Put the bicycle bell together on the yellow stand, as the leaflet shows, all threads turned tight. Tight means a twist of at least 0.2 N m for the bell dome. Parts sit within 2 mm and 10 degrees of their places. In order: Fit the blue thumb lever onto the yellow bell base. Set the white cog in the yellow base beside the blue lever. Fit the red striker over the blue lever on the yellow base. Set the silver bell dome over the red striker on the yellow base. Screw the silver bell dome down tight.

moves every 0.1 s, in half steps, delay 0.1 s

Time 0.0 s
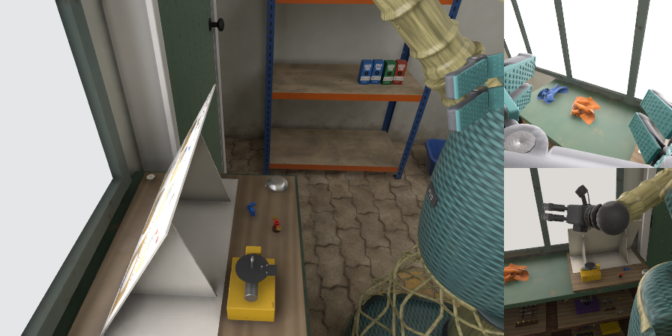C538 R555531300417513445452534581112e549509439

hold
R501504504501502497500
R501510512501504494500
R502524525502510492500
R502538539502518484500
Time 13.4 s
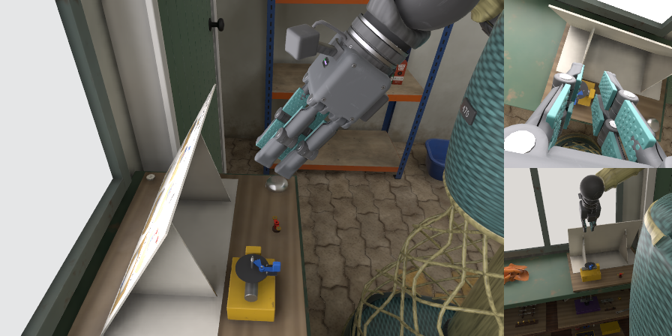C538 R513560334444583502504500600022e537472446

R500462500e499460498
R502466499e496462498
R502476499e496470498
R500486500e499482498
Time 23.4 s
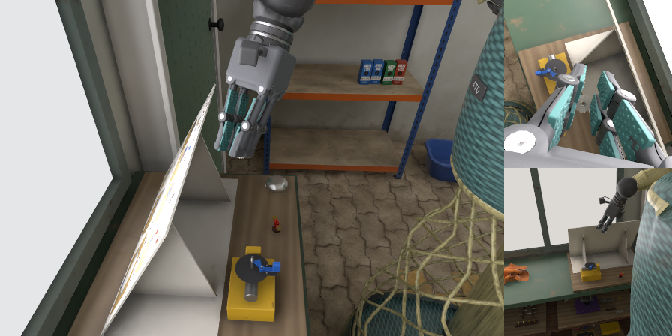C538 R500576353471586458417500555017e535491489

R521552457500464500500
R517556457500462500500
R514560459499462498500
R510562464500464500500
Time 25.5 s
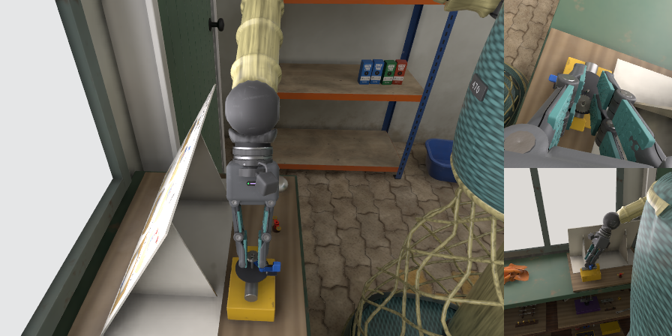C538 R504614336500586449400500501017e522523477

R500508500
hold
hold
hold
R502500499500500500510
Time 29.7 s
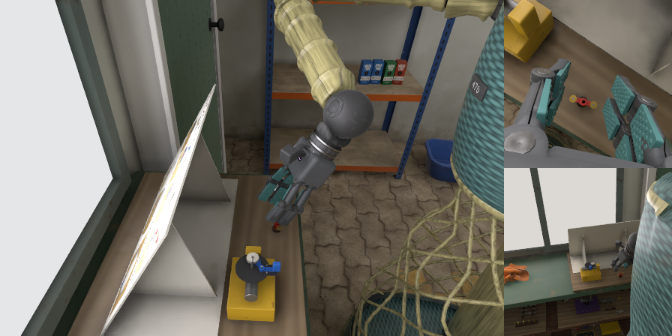C538 R515625374447584487477500597052e529542494

R498530501
R500524500
R500514500
R500506500
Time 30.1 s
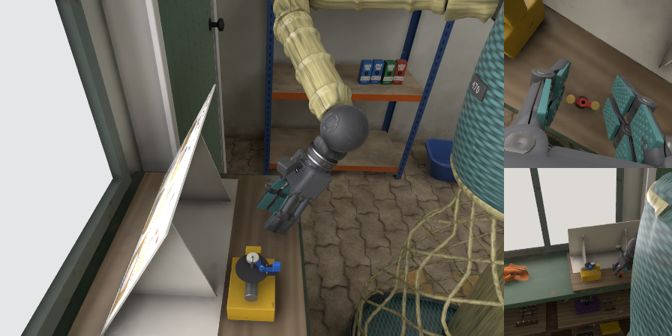C538 R515631374447584488479500598052e529546494

hold
hold
R500500500500502500483
hold
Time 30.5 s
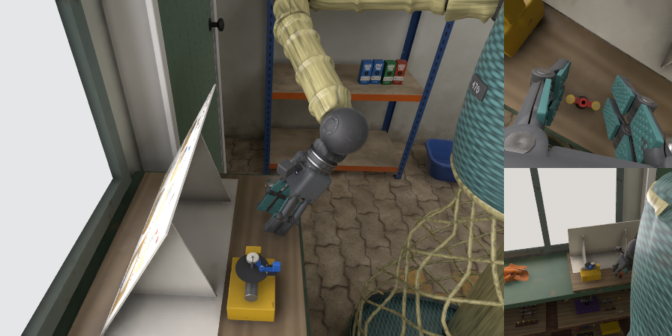C538 R515632374447584488479500598052e529546494

hold
hold
hold
R501500497500500500491
hold
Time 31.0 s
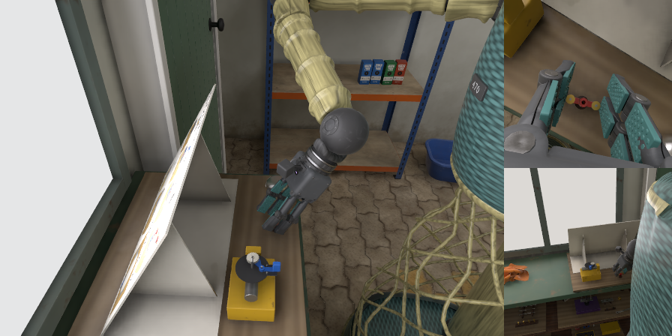C538 R515632374447584489479500598042e529546493

R500500500
hold
R500492500
R499480498500498500500
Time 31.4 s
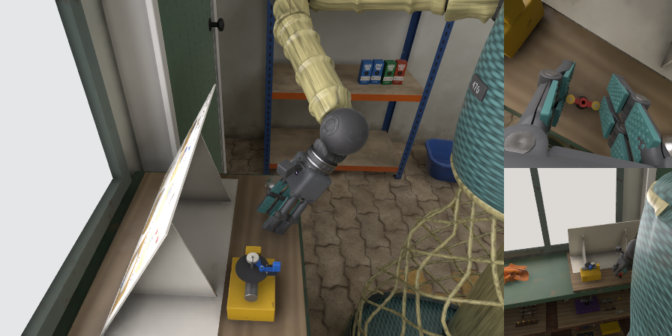C538 R515632374447584489479500598042e529546493

R497460492500490500500e503472508
R495438482500480500500e503452508
R490430468500472500500e499440503
R486432451500466500500
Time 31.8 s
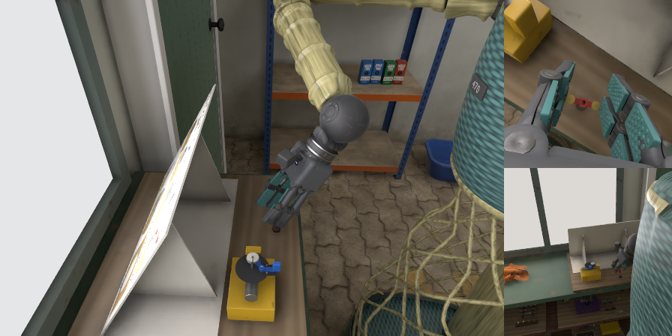C538 R514621371448584483469500595042e529536494

R481442440500464500500
R479450432500462500500
R477458426500462500500
R477464424500462500500
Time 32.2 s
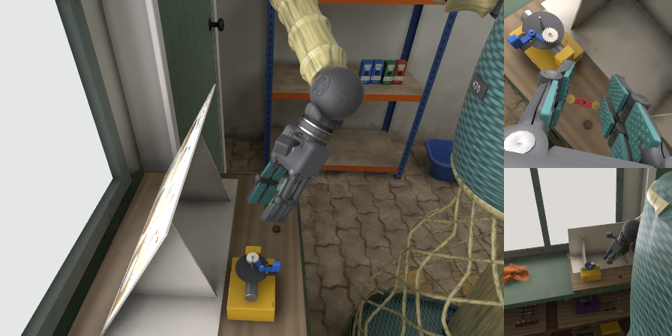C538 R510609358454584470444499583042e526524488

R475470420499462498500e484470455
R475476420499464498500e484478458
R476486429498468501500
R481496440498472501500
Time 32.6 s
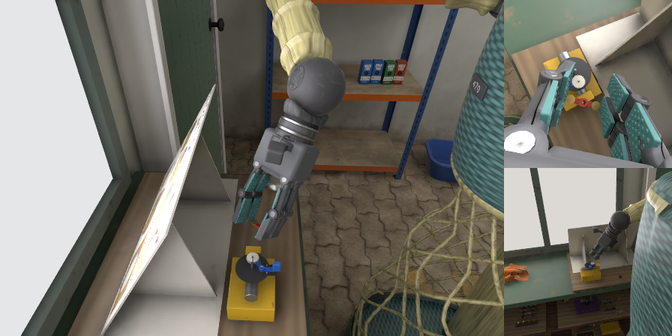C538 R505603341465584459424500565042e523518477

R489506459500480500500
R494514480500490500500
R497516495
hold
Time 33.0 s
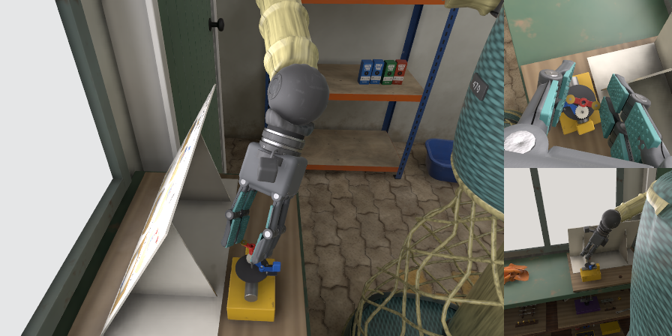C538 R502604333470584455416500555042e521518473

hold
hold
hold
R503504501500498500500
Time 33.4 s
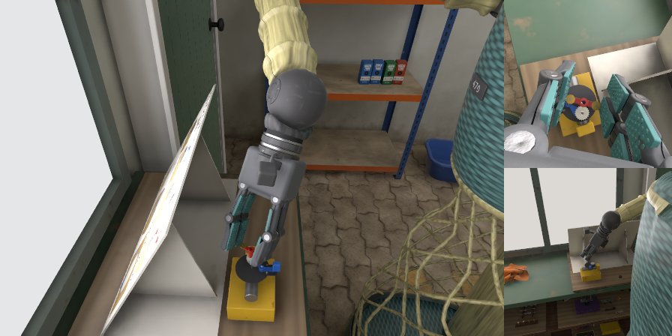C538 R502605333470584454416500555042e521518473

R504508502
R501510502
R500510500
R500510500
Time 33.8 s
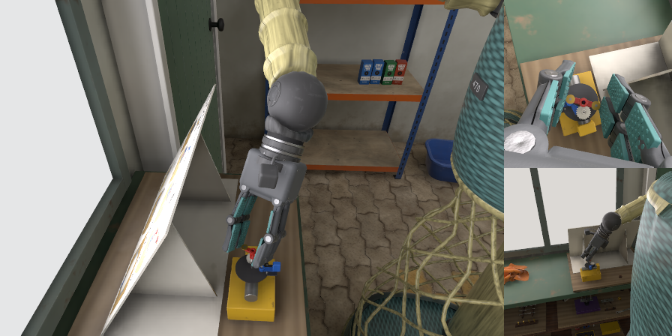C538 R503607333470584454416500554042e521520473

R500512500
R500512500
R502510499
R502514499
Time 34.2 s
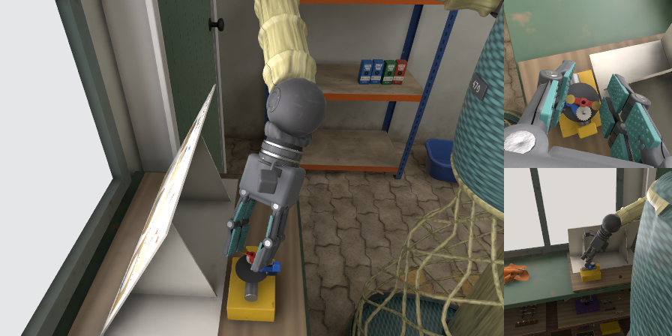C538 R503609333470584454416500554042e521521473

R502520499
R499500498500500500500
R499492498
R500492500500500500500
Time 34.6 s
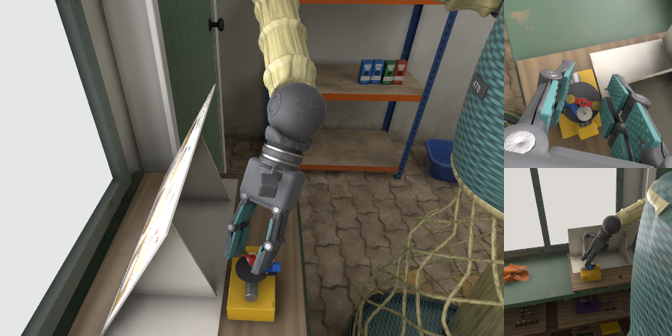C538 R503609333470583454416500554042e521521473

hold
R500500500
hold
hold
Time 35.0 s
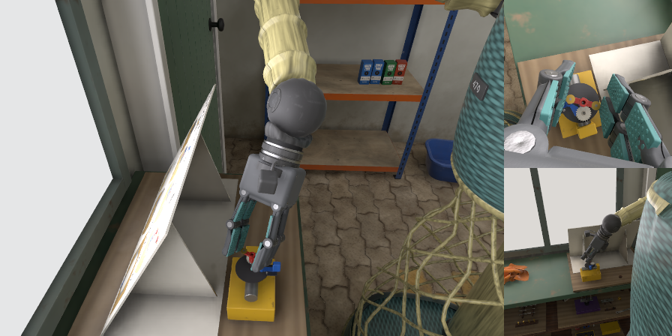C538 R503609333470583454416500554042e521521473

R502500499501500497500
R502504499
R502506499
R501508502
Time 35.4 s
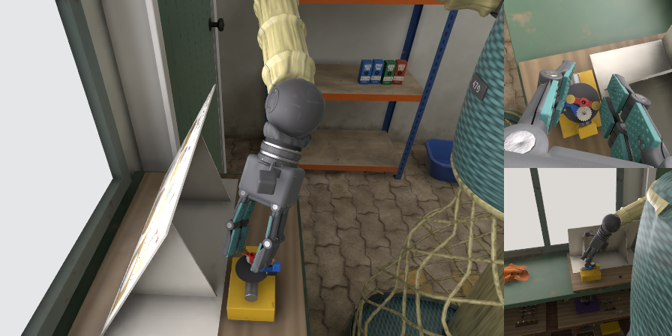C538 R503609333471584454416500554042e521521473

R501510502
R503512501
R502510499
R502510499
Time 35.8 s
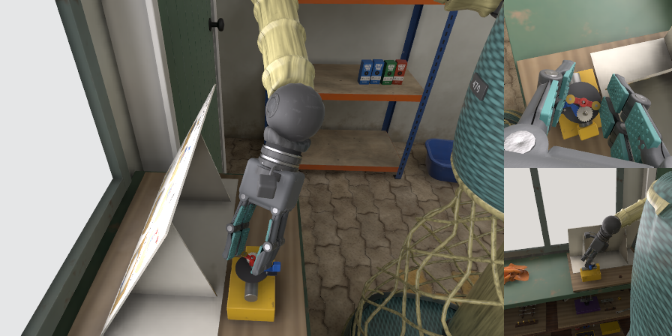C538 R503611333471584454416500554042e520523473

R500508500
R500508500
R500506500
hold
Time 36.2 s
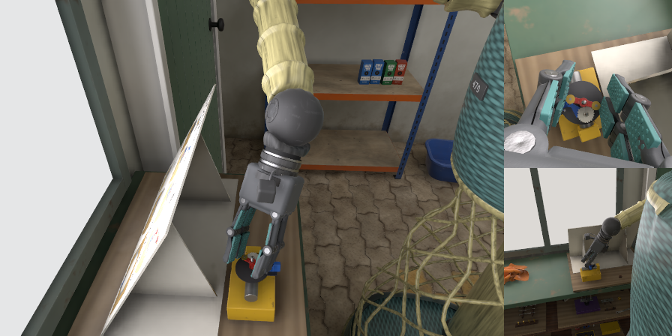C538 R503613333471584454416500554042e520524473

hold
hold
R502500499500502500510
hold
hold
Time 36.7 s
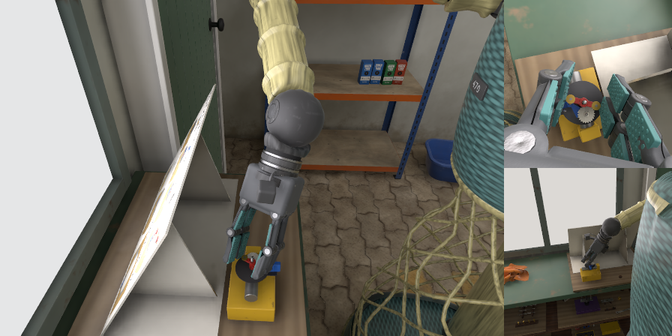C538 R503613333470584454416500555052e520524472

hold
R500496500
R498486501
R501474504502500499528
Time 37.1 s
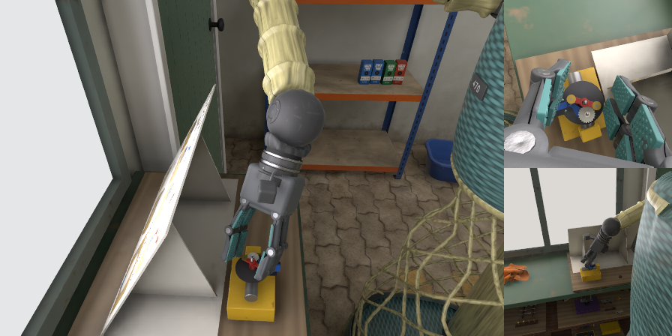C538 R503612333470584454416501555052e520523473

R506466527504508495500
R512468554504516492500
R515480576505524487500
R519494589508530483500e526484560
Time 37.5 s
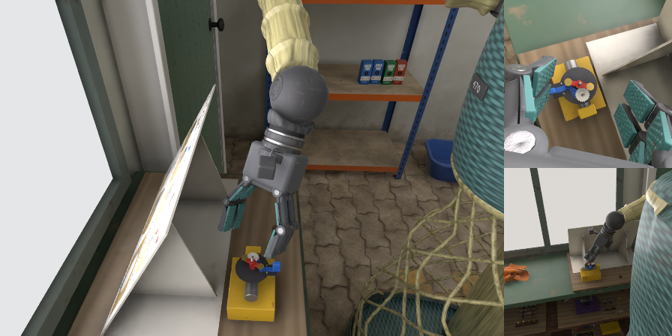C538 R505606344471587460423503564080e524516480

R519504593509532482500e527490559
R522508594510532483500e528492556
R522512594510532483500e529494558
R522516594509532482500e532490558
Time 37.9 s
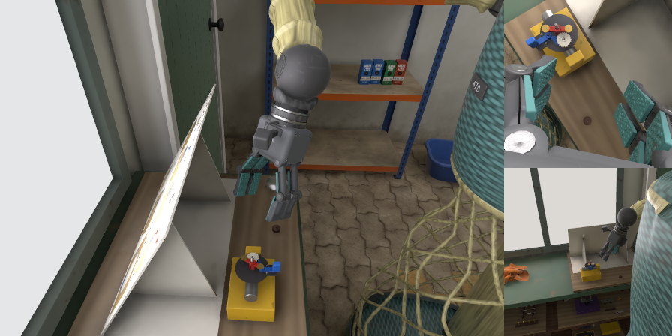C538 R509607364474593473441507581080e530515493

R521520592509532482500e532494555
R518520591510532483500e532500551
R520524590510532483500
R523528591509532482500
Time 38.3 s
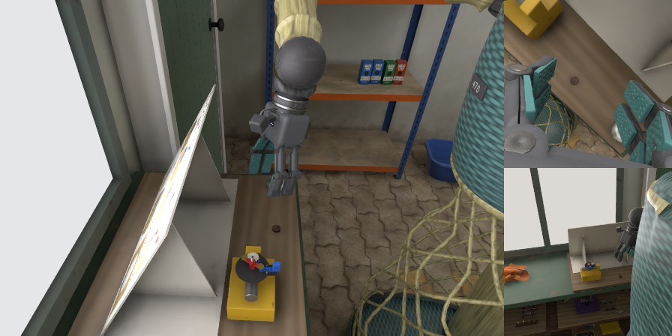C538 R514612385481597484464508593080e538514506

R521530589509532482500
R520536588509532482500
R519542581510532483500e528520539
R518548573510530483500
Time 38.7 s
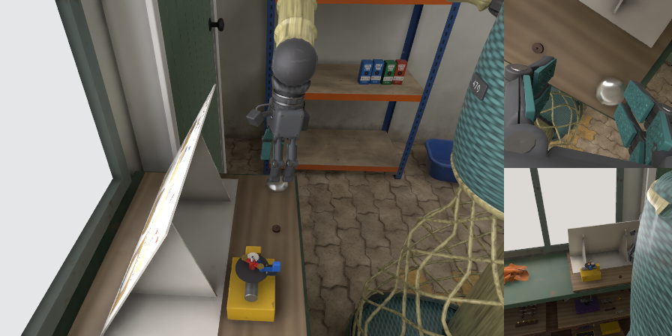C538 R518618402490599493485506599080e544516514

R512550554507524486500
R507548536507520488500
R505534518504514492500
R504522507504508495500
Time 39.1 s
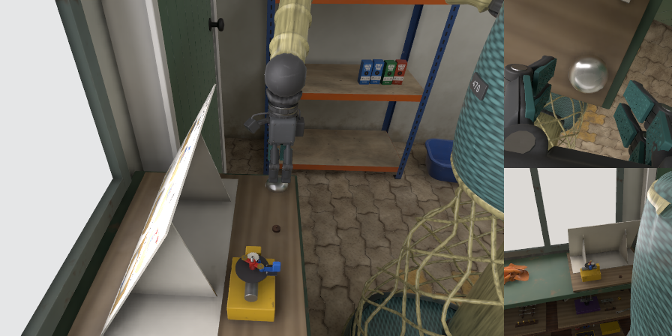C538 R520629413500600499504501600080e547522519

R501510502
hold
hold
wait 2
R498508497500500500488
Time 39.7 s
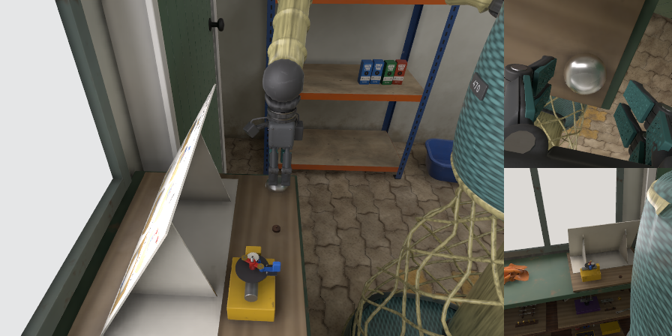C538 R520630413501600500505500600080e546522519

R496518493
R497528492501500502500
R498532494
R499528498
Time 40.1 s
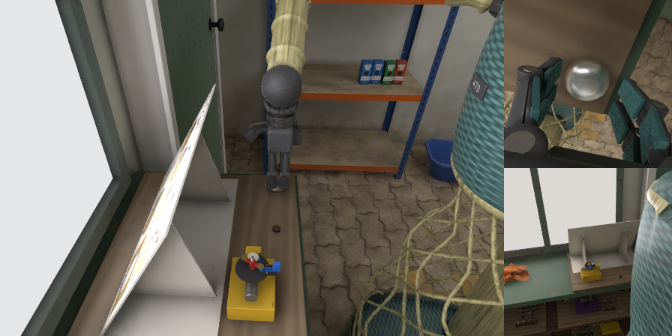C538 R519635412500600500505500600068e544526516

R500518500
R500508500
hold
hold
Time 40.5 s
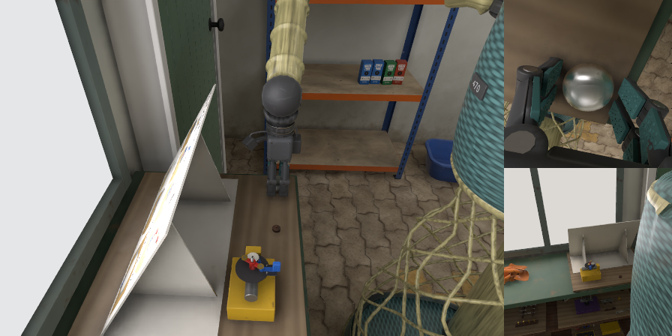C538 R519638412500600500505500600068e544527516

R500500500498500501481
Re504506507
R502500499500500500500
hold
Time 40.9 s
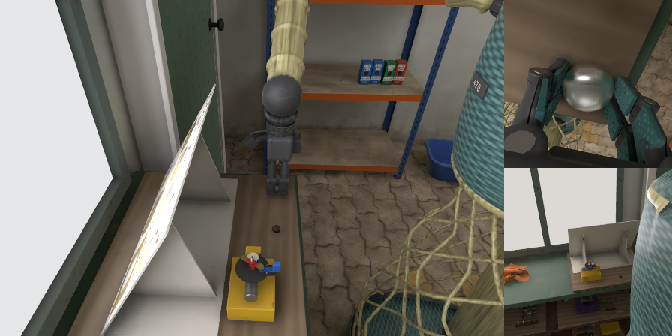C538 R519638412500600500505501600054e544527517

R502502499
R500498500
R500496500500500500494
R501494497
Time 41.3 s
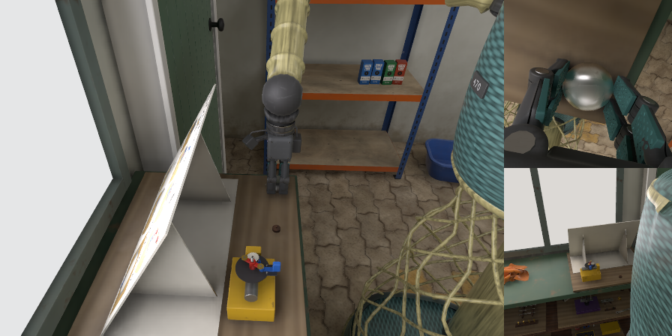C538 R519638412500600500505500600054e544527517

R501494497
hold
hold
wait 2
R500500500
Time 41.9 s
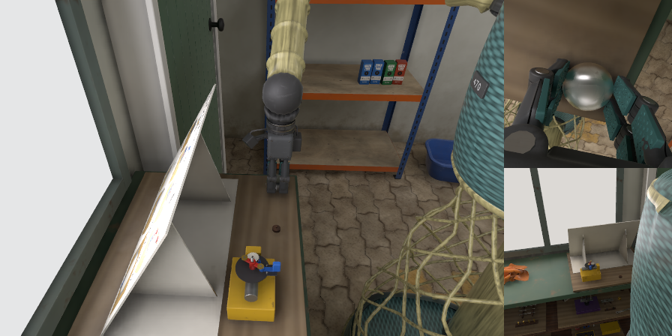C538 R519637411500600500505500600053e544527517

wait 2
R501488497500498500500
R499472491500496500500
R497452478502492499500
R496436462502488499500e485468474
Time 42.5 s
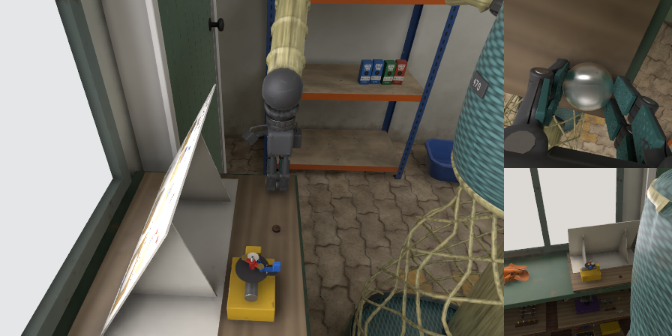C538 R519631410500600500502500600053e543523515

R490432439500484500500
R489438426500482500500
R488446414500482500500
R488454407500482500500
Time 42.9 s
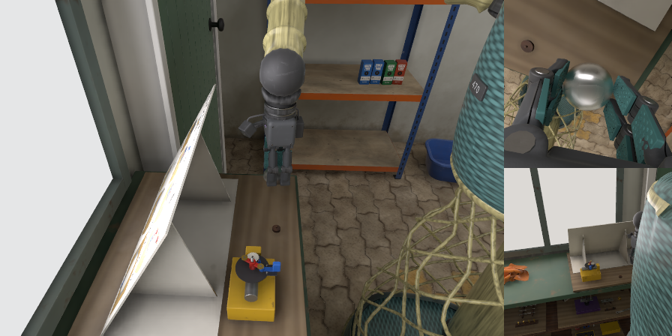C538 R517618394500600500489500599053e536515504

R487460405500482500500e455486422
R486466404499482498500
R486472404497482499500
R485474402498482501500
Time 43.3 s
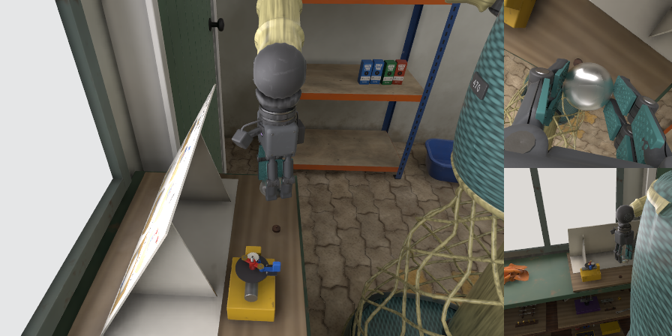C538 R514610373501600500475500597053e527512485

R486476401499482503500e466496414
R488482400500482500500e467506409
R487490402500484500500
R486494408498484501500
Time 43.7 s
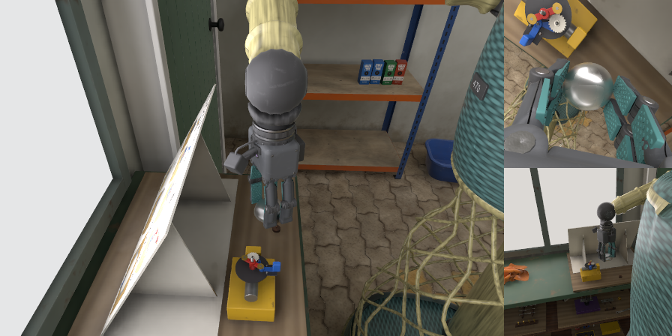C538 R511606351501600501462499593053e520512465

R489502423498486501500
R493510442498490501500
R496516469498494501500
R498518489
